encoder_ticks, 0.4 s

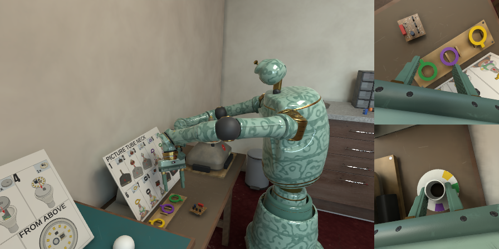R joints 83 23 -77 57 -105 71 -69, 674 -104 23, 13 50 -86, 96 -27 -1, 34. L joints 114 34 -121 72 129 -107 9, 592 343 95, -17 34 -93, 87 50 2, 65. Torso joints 199. Base. Camera 431 1243 665, 11 -95 -30, -99 -12 0
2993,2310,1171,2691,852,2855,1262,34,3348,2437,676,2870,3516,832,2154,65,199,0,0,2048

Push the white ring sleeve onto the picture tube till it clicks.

2992,2309,1170,2689,853,2855,1261,24,3298,2422,682,2701,3559,834,2162,65,199,0,0,2048
